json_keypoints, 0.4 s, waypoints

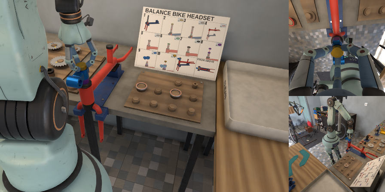R 274 124 214, 1 0 -100, -45 -89 0, 28, tips 0 -21 146, 21 9 146, -18 13 146. Base. Camera -195 -296 598, 70 28 -66, 40 -92 4
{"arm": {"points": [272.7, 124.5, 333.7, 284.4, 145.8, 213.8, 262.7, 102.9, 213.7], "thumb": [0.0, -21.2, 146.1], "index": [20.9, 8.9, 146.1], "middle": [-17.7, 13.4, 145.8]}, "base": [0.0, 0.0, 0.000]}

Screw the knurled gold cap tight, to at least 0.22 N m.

{"arm": {"points": [273.5, 123.8, 334.2, 289.1, 151.7, 214.3, 260.0, 95.5, 214.1], "thumb": [0.0, -30.8, 146.7], "index": [27.7, 13.9, 146.5], "middle": [-25.8, 17.2, 146.2]}}
